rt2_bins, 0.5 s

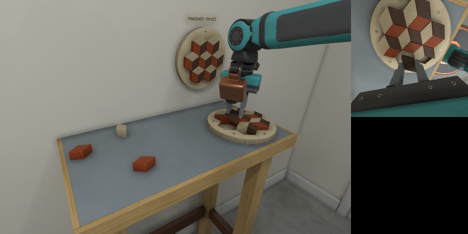R 462 90 79, -1 1 -100, -74 -68 0, 29. Camera -51 461 342, 85 -28 -44, -30 -95 2

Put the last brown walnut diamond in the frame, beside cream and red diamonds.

0 129 127 127 128 128 129 202
